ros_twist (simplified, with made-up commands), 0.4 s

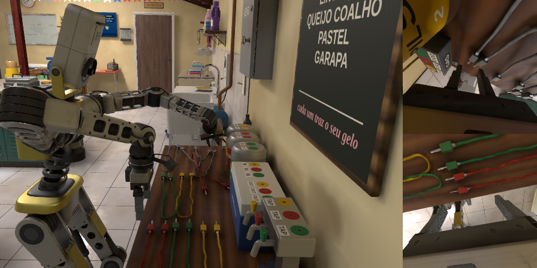R 344 -290 102, 0 0 -100, 0 -100 0, 110. L 582 402 64, 18 58 -79, -97 -3 -24, 35. Base. Camera 489 -1087 553, 2 96 -28, 100 -1 2

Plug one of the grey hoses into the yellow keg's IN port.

right_twist: {linear: {x: 0.000, y: 0.000, z: 0.000}, angular: {x: 0.00, y: 0.00, z: 0.00}}
right_gripper: {position: 0.110}
left_twist: {linear: {x: 0.014, y: -0.057, z: -0.057}, angular: {x: -0.01, y: -0.02, z: -0.07}}
left_gripper: {position: 0.035}
cmd_vel: {linear: {x: 0.000, y: 0.000}, angular: {z: 0.000}}
